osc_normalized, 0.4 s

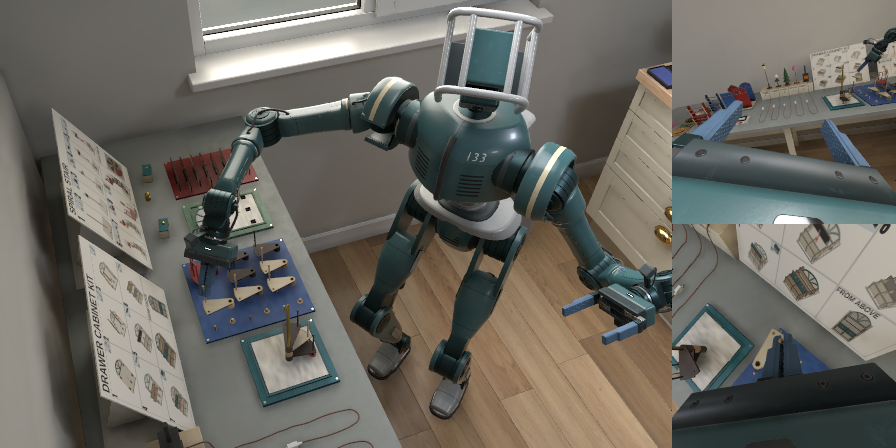R 637 -328 133, 56 19 -81, 32 -95 0, 3. L 319 435 287, 86 -51 -7, -49 -77 -41, 110. Base. Camera 1294 454 1411, -58 -38 -73, -58 82 4

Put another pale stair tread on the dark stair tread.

[-0.046, 0.284, 0.504, -0.004, 0.001, -0.215, 1.00, 0.000, 0.000, 0.000, 0.000, 0.000, 0.000, -1.00, 0.000, 0.000, 0.000]
